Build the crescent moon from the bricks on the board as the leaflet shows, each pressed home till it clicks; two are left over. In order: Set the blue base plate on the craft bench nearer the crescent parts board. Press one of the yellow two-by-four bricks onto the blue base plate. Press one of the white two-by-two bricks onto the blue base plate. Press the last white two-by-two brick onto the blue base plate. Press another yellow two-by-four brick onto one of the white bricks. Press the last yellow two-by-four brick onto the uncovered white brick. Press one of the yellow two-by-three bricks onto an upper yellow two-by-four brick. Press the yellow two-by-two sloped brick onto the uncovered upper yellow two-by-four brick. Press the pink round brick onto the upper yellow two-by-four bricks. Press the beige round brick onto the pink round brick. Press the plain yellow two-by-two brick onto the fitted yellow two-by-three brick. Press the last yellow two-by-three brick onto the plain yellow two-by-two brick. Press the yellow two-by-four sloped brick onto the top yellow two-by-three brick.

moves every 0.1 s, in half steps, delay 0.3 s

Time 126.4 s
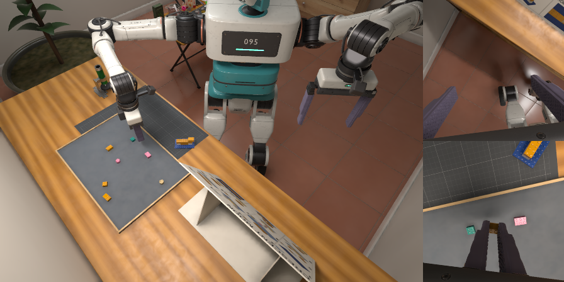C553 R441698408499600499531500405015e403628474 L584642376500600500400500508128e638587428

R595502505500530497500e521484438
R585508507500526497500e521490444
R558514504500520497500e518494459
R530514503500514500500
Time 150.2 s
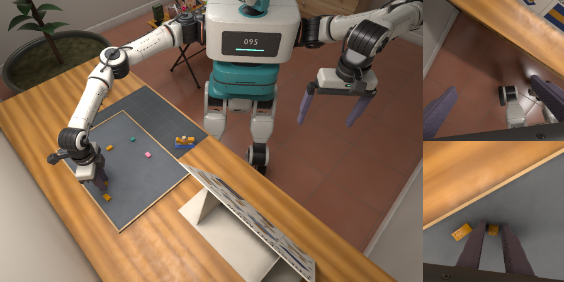C553 R404711363500600500487500599028e421633436 L584642376500600500400500508128e638587428

hold
hold
hold
hold
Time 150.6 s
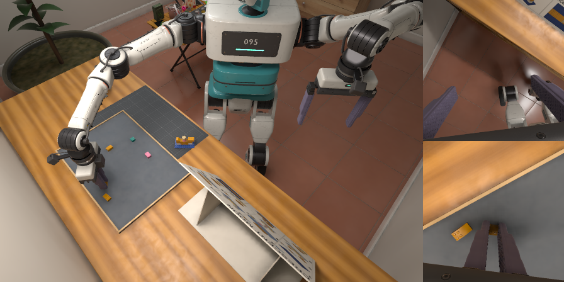C553 R404711363500600500487500599015e421633436 L584642376500600500400500508128e638587428

R501486501
R509472505500502500500
R537464522
R564466539500504500500e462470552
R580474551e464472551
R592484556501504499500
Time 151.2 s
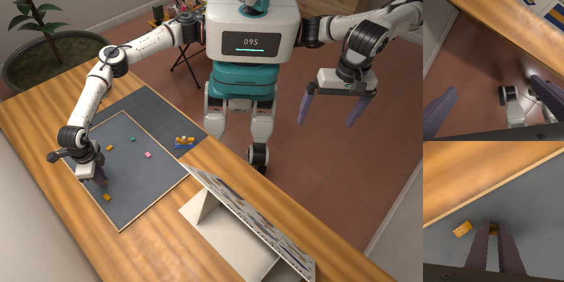C553 R406707364500600500488500599015e418630440 L584642376500600500400500508128e638587428

R594492558503504497500
R594494558503504497500
R594492558501504499500
R594492558501506499500
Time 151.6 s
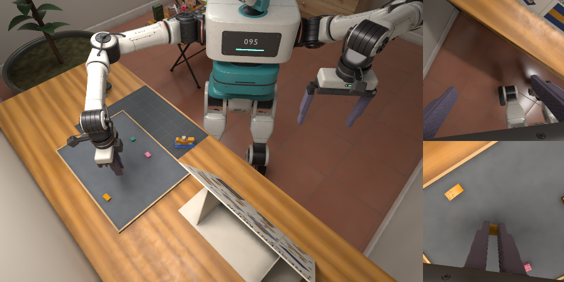C553 R424702376499600499490501600015e411625451 L584642376500600500400500508128e638587428

R595492556
R596494557501504499500
R596494557501504499500e505488491
R595492556501504499500
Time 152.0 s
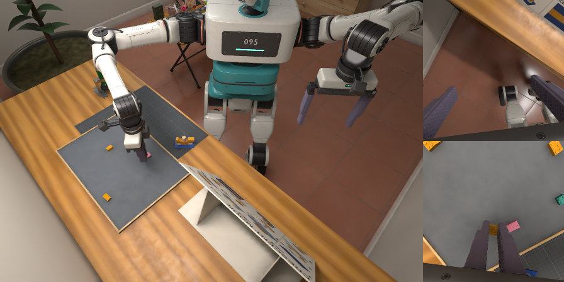C553 R444700388499600499494501600015e409625454 L584642376500600500400500508128e638587428

R593492555501504499500
R591496555501504499500
R580502548501504499500
R564510539
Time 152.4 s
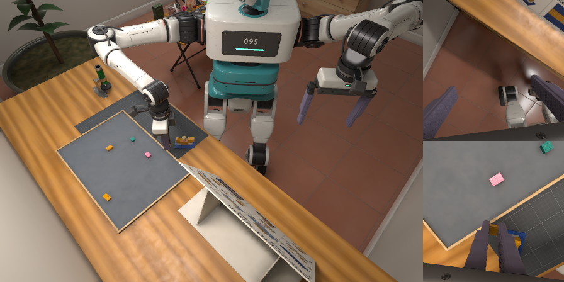C553 R465699401499600499497501600015e411623451 L584642376500600500400500508128e638587428

R538516524501502499500
R516518509e507502490
R506520503e500500497
R501518501
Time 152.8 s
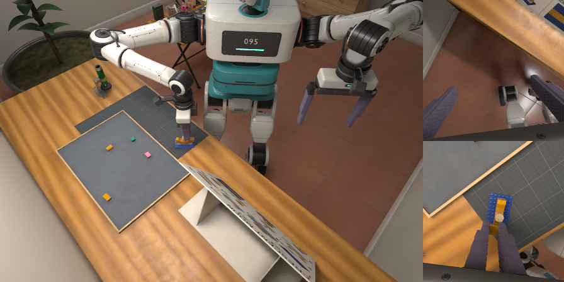C553 R481700411499600500499500600015e415622444 L584642376500600500400500508128e638587428

R500510500
hold
hold
hold
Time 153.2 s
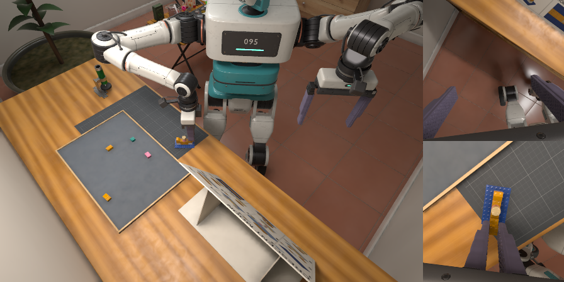C553 R482704412500600500499500600015e416623444 L584642376500600500400500508128e638587428

R499508499
R499516499
R500516500
R500520500
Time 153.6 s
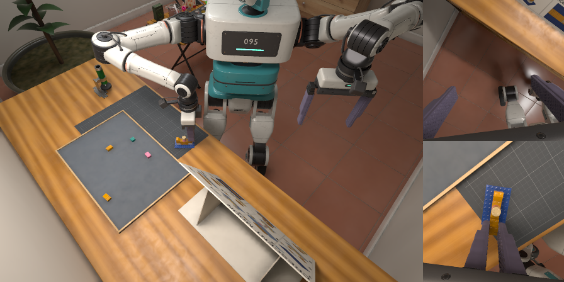C553 R482704411500600500499500600015e416623444 L584642376500600500400500508128e638587428

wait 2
R500514500
R500508500
R500504500
R500500500501500499512
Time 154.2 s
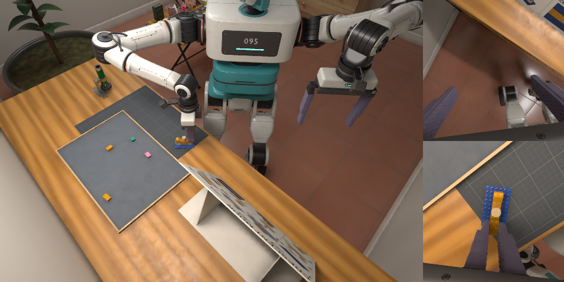C553 R482705411500600500499500600015e416624443 L584642376500600500400500508128e638587428

hold
hold
hold
hold
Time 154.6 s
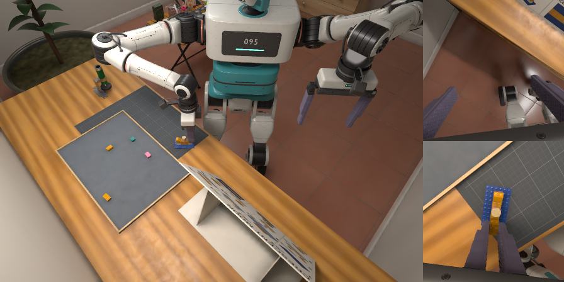C553 R482705411500600500499500600015e416624444 L584642376500600500400500508128e638587428

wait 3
R497486500
R489474501500498500500
R457474496500488500500
R423484493500478500500
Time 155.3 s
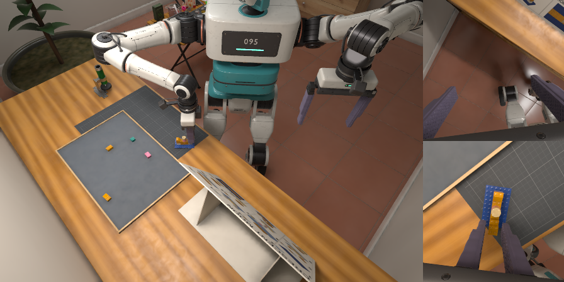C553 R482704411500600500499500600027e415623444 L584642376500600500400500508128e638587428

R403494491500472500500
R396502493499470501500
R393506493499470501500
R393508493501470501500
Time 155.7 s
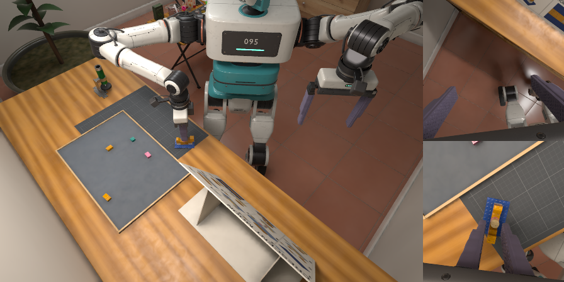C553 R470700410501600500488500599027e408624456 L584642376500600500400500508128e638587428

R393508490501468501500
R393508490499468501500
R393506493499468501500
R393506493500468503500
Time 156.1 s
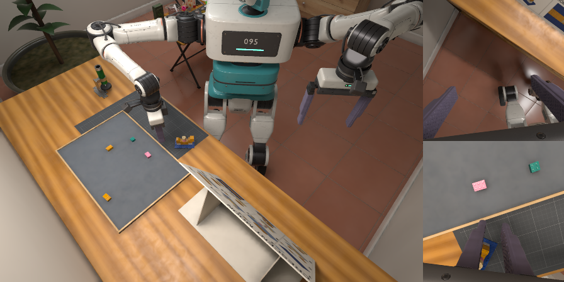C553 R447701408501600500466500594027e403628471 L584642376500600500400500508128e638587428

R395506491500470503500
R396508490499470501500
R400512491500470500500
R410514492500472503500
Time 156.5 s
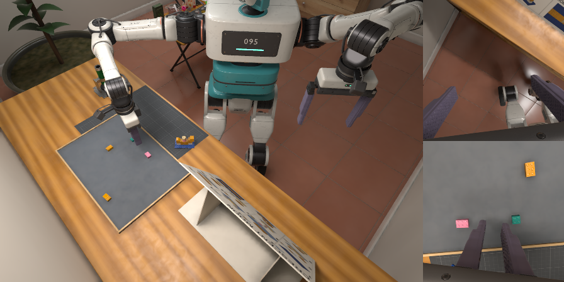C553 R423702406500600500444500583027e402630479 L584642376500600500400500508128e638587428

R437516495500480503500e501494496 Le499500499
R466516496499488501500
R486510495499494501500
hold
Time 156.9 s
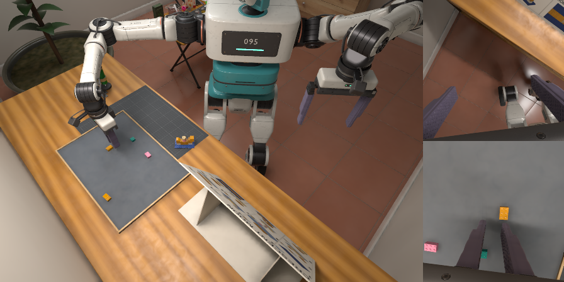C553 R402705405501600500429500570027e402630479 L584642376500600500400500508128e638587428

R500500500
hold
R500500500
R500508500
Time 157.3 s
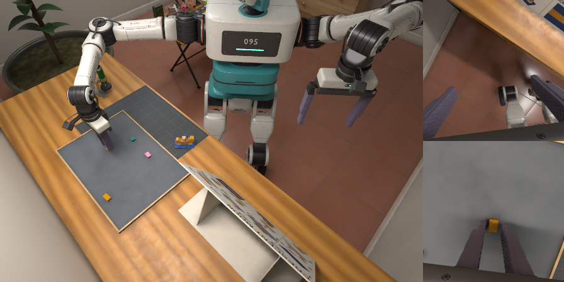C553 R399707404500600500426500567027e402630479 L584642376500600500400500508128e638587428

R500516500500498500500
R500518500
R501518499
R500512500
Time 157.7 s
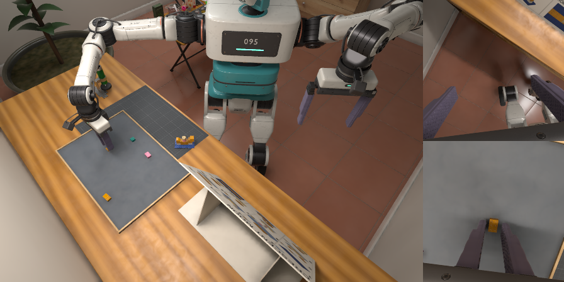C553 R399708404500600500426500567027e402630478 L584642376500600500400500508128e638587427

R500504500
hold
R500500500500500500473
hold
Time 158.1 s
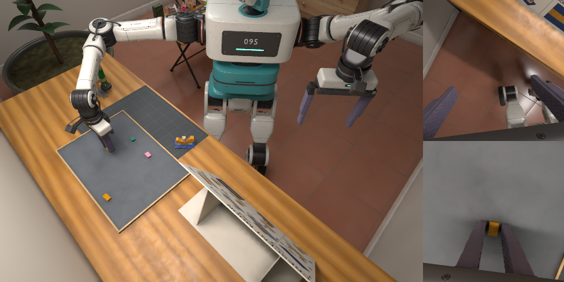C553 R399711404500600500425500566027e402630478 L584642376500600500400500508128e638587427

hold
hold
hold
hold
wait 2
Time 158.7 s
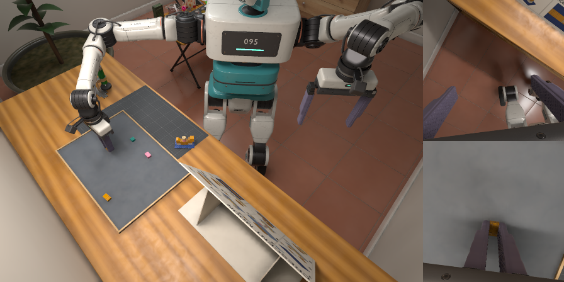C553 R399711404500600500425500566015e402630478 L584642376500600500400500508128e638587427

R503486500
R508474500500504500500
R533466503500512500500
R563466505500520500500
R584474508500526500500
R595484508501528499500
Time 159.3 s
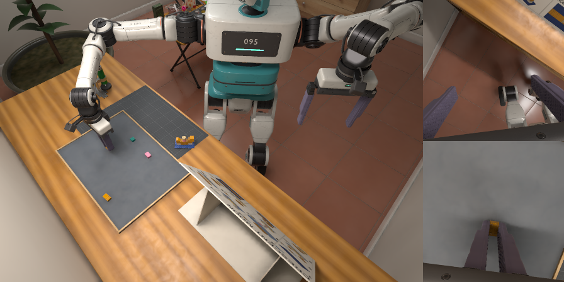C553 R401707404500600500427500568015e402630479 L584642376500600500400500508128e638587427

R601490508501528499500
R601492508501528499500
R601492510500530497500
R602494509500530497500e508488464
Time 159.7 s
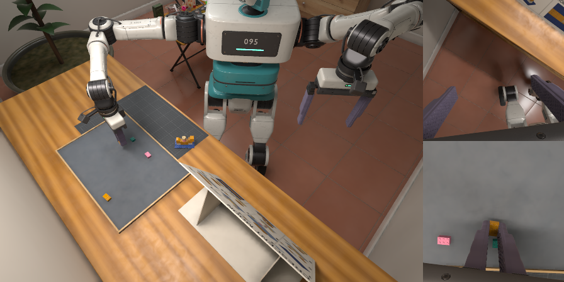C553 R420702406499600500441500581015e402629478 L584642376500600500400500508128e638587427

R601494508501530499500e510482453
R601492508501530499500e514482445
R601492508499530499500e516482447
R601492508499530499500
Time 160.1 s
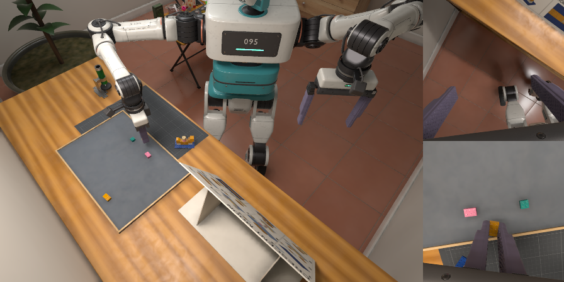C553 R442701408499600500461500592015e404627470 L584642376500600500400500508128e638587427

R600494509501528499500
R595496508501528499500
R581504506500524497500
R561510504500518497500
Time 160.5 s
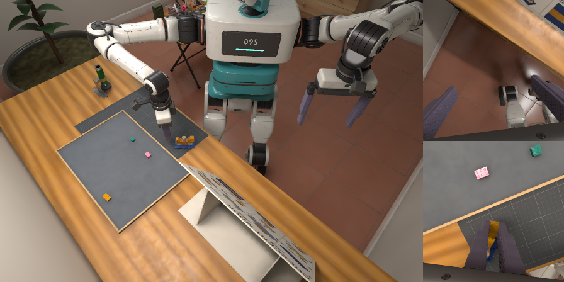C553 R468699410499600500484500599015e409623456 L584642376500600500400500508128e637587428

R536512502499512499500
R514514502499506499500
R503510500
hold
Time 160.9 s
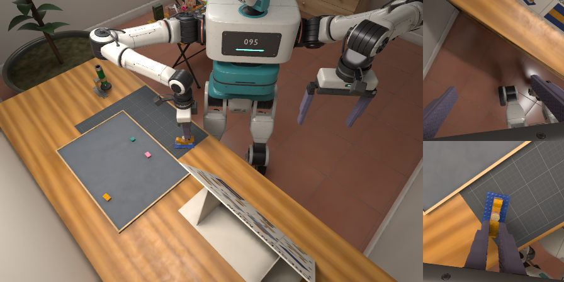C553 R481700411500600500499500600015e415622445 L584642376500600500400500508128e637587428

hold
hold
R497508500
R497516500
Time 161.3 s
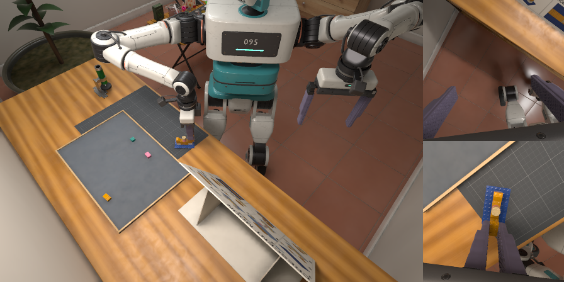C553 R482702411500600500500500600015e415623445 L584642376500600500400500508128e638587428

R499520501
R499524501
R499524501
hold
hold
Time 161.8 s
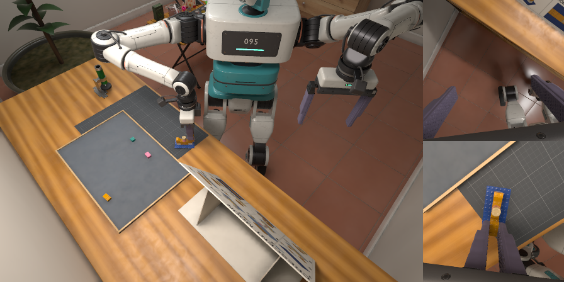C553 R482702411500600499500501600015e415623445 L584642376500600500400500508128e638587428

R499516501
R499508501
R500500500
R500496500
R500494500
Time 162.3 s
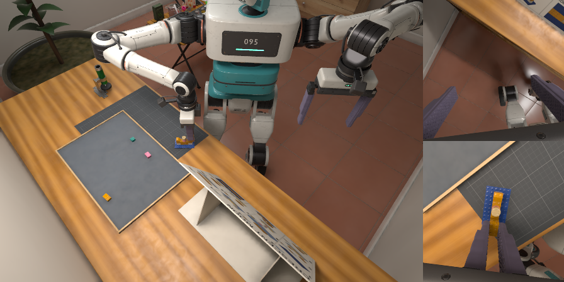C553 R482702411500600499499501600015e415623445 L584642376500600500400500508128e638587428

hold
hold
hold
R500506500
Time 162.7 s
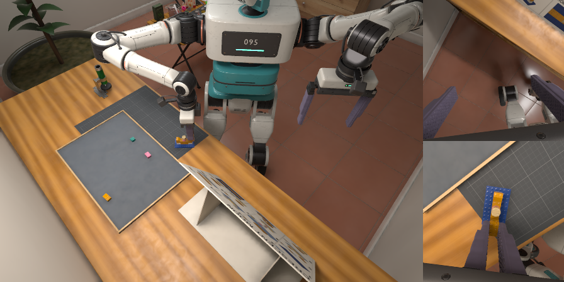C553 R482702411500600500499500600015e415623445 L584641376500600500400500508128e638587428

R500512500
R500516500
R500520500e504498496
Re504498496
R500522500
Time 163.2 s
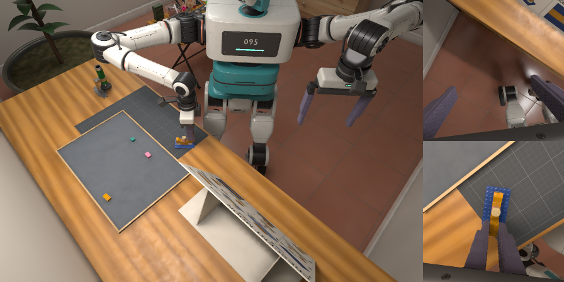C553 R482702411500600499499501600015e415623445 L584641376500600500400500508128e637587428

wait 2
R500514500
R500508500
R500504500
R500500500501500501512
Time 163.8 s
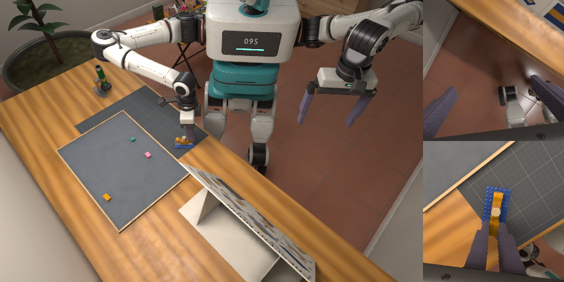C553 R482702411500600499499501600015e415622445 L584642376500600500400500508128e638587428

hold
hold
hold
hold
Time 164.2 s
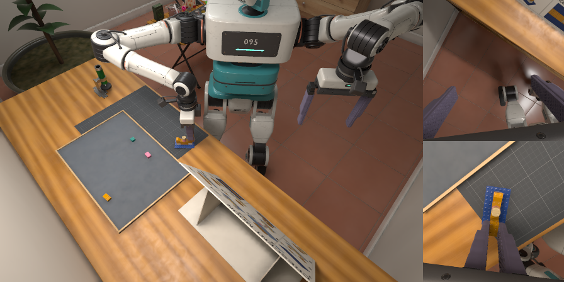C553 R482702411500600500499500600015e416622444 L584642376500600500400500508128e638587428

hold
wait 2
R500488500
R500474500
R500468500
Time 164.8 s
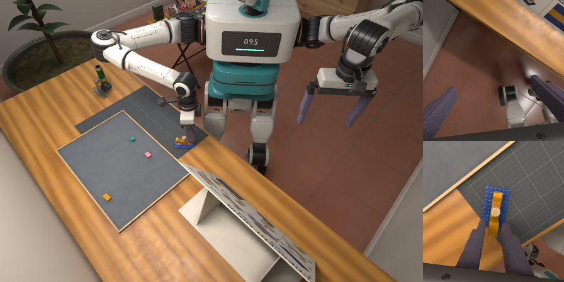C553 R482702411500600500500500600027e416622444 L584642376500600500400500508128e638587428

R500472500
R500484500
R500496500
hold
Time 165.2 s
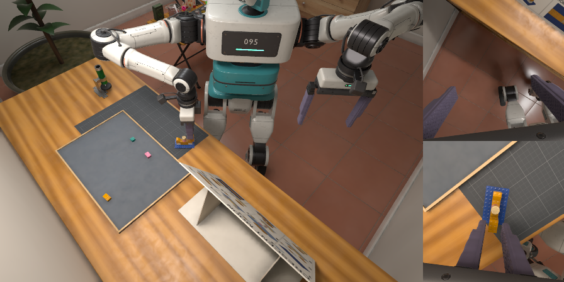C553 R482696411500600500499500600027e415620445 L584642376500600500400500508128e638587428

hold
R500500500 B500500501
B500500511
B500500528
R501500499 L503500500 B500500544
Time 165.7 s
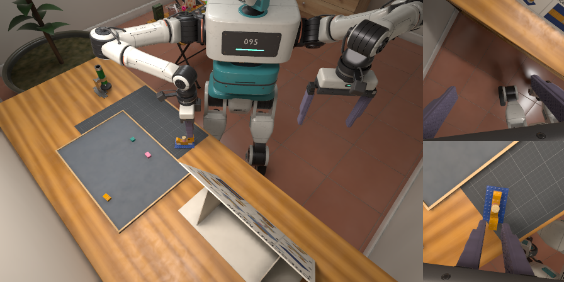C553 R482696411500600500499500600027e415620445 L584642376500600500400500508128e638587428

L504500501 B500500550
B500500546
R500500500 B500500533
B500500515
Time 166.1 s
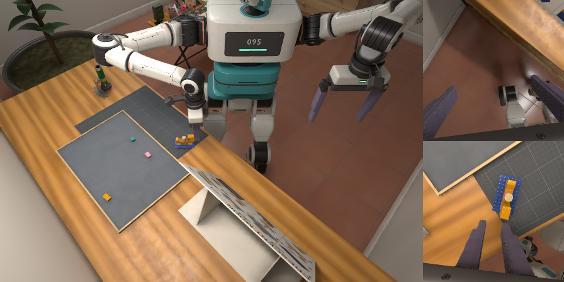C553 R492696405500600500488500599027e422620431 L598642382500600500400500496128e645587439

R498500501 L496500498
hold
hold
hold
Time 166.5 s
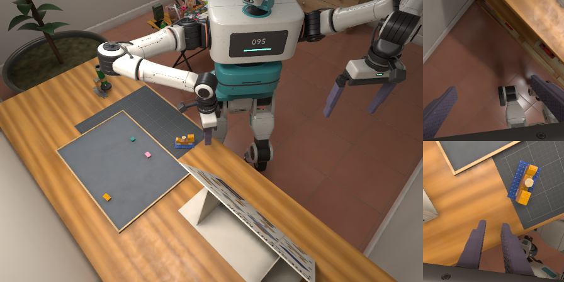C553 R497696402499600500482500598027e426620423 L605641386500600500400500490128e648587446

hold
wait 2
Re497512500
hold
hold
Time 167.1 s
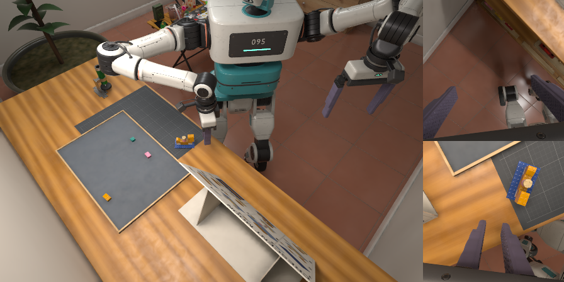C553 R497696402500600500482500598027e426620424 L604641386500600500400500490128e648587446

hold
R487502493500504500500
R469502483500508500500
R446506469500516500500
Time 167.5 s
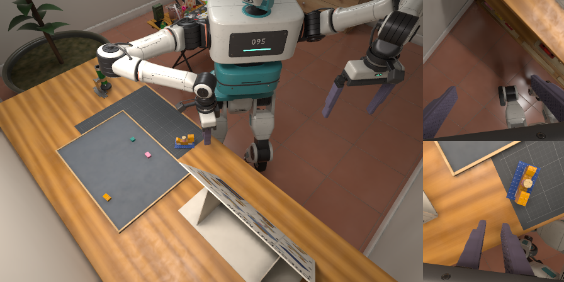C553 R497696402500600500482500598027e426621424 L604642386500600500400500490128e648587446

R426508454500522500500
R413508446500524500500
R407508445500526500500
R406510444498526501500e477504536
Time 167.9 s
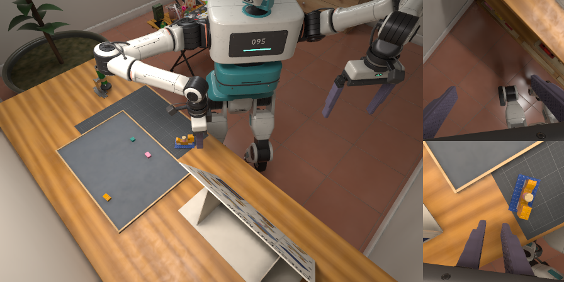C553 R484697394500600500496500600027e420623430 L604642386500600500400500490128e648587446

R406510444498526501500e486504524
R406508441498526501500e491506515
R405508442500528500500e495502509
R406510444500528500500
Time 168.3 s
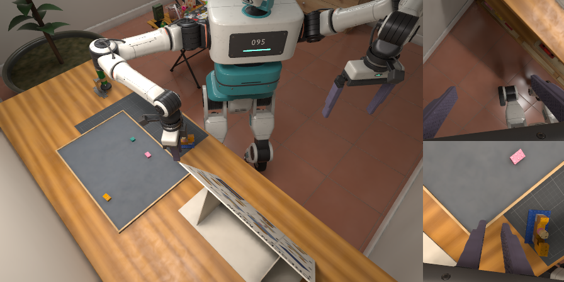C553 R463699381500600500516500599027e415626438 L604641386500600500400500490128e648587446

R407508443498526501500
R407508443498526504500
R407508443498526501500
R407510443498526501500
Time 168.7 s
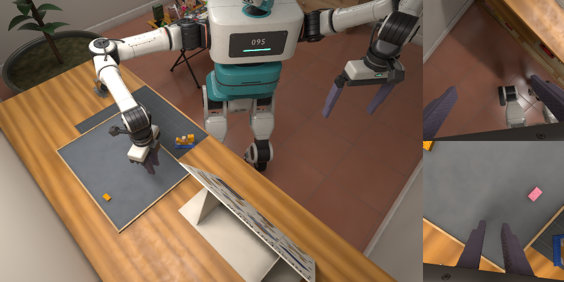C553 R442701369501600501536499593027e414626438 L604642386500600500400500490128e648587446

R409510441498526501500
R413512443498524501500
R420516448500524503500
R443520463498518504500
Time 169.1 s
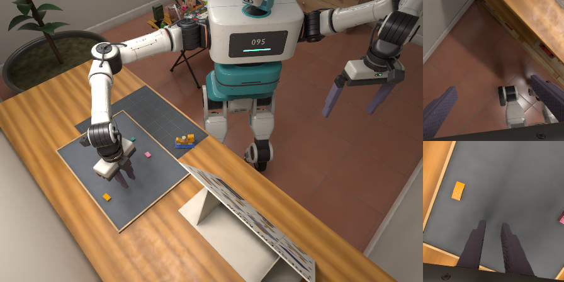C553 R424703358501600501552499586027e418628432 L604641386500600500400500490128e648587446

R470518478497510502500
R489510489498504501500
hold
R502502499
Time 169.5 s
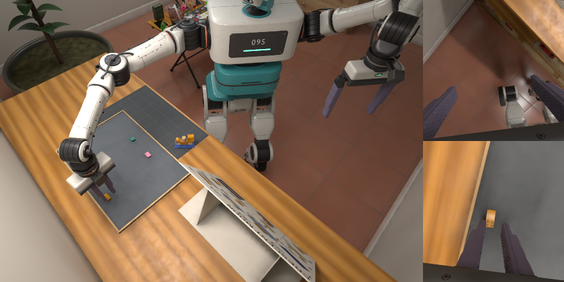C553 R411707350501600500563499577027e426631423 L604641386500600500400500490128e648587446

hold
hold
R502504499
R502508499
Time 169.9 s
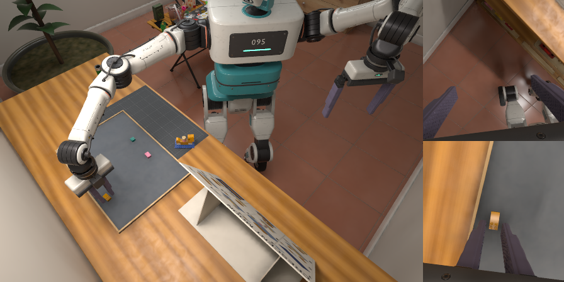C553 R411707349500600500563500577027e426631422 L604641386500600500400500490128e648587446

R502514499
R502516499
R502514499
R500512500
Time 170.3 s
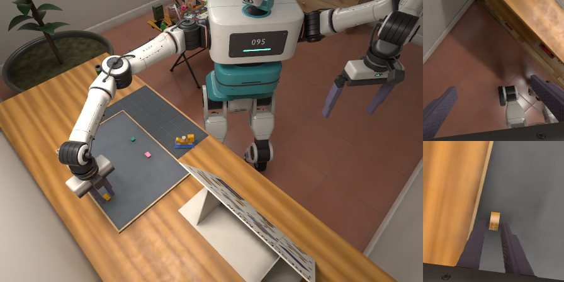C553 R411709349500600500563500577027e427632422 L604642386500600500400500490128e648587446

hold
hold
R500500500500500500473
hold
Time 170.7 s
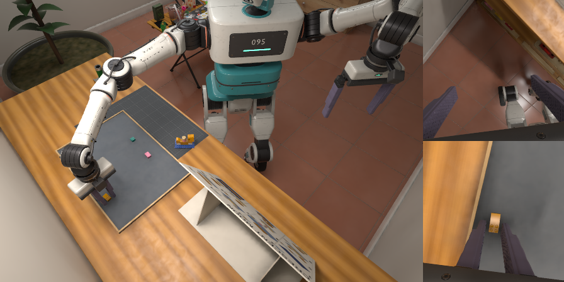C553 R411711349500600500563500578027e427633422 L604642386500600500400500490128e648587446

hold
hold
hold
hold
R501486502
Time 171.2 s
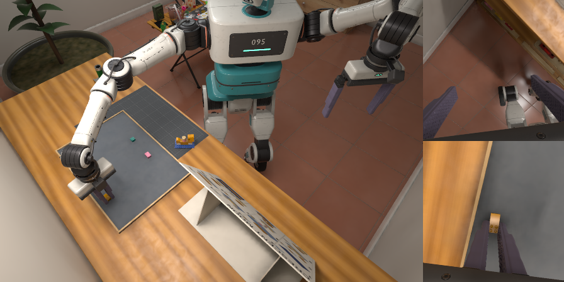C553 R411711349500600500563500578015e427633422 L604642386500600500400500490128e648587446

R508470507500496500500
R530462525500490500500
R552462548500484500500e451472558
R569470563500480500500e452476562
R578480568502478499500e461486558
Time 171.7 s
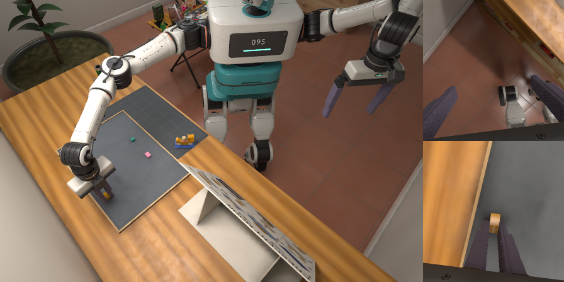C553 R413707350500600500561500579015e423630426 L604642386500600500400500490128e648587446

R581486572503478498500
R581488572503478498500
R581488572502478499500
R582488570502478499500
